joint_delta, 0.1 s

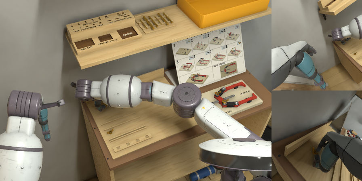R joints 132 -14 -102 45 74 -108 125, 874 192 14, 0 0 -100, 33 -94 0, 5, tips 24 40 134, 27 76 135, 9 54 92. L joints 146 80 -72 106 88 -92 26, 643 495 317, 0 0 -100, -100 0 0, 119, tips 22 14 152, 30 -130 154, 6 -130 154. Torso joints 282. Base. Camera -136 444 1195, 64 -26 -72, -40 -92 -2

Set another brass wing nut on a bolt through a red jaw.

R500500500500500500500496t500505500i500495500m500500500 B500500500
